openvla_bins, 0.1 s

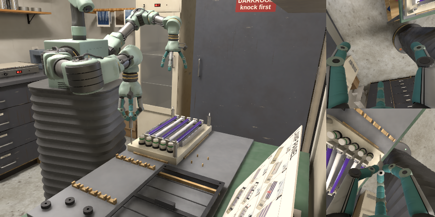R -130 34 1021, -2 95 31, -92 -15 37, 10, tips 0 -13 146, 12 7 146, -11 6 146. L 56 -247 1493, -2 95 30, -23 29 -93, 142, tips 0 82 147, 71 -41 147, -71 -41 147. Base. Camera 1359, 2 -95 -30

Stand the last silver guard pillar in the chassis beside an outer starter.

128 129 129 125 128 128 0 128 128 128 128 128 128 128 128 128 128 128 128 128 128 128 255 128 128 128 128 128 128 128 128 128 128 128 128
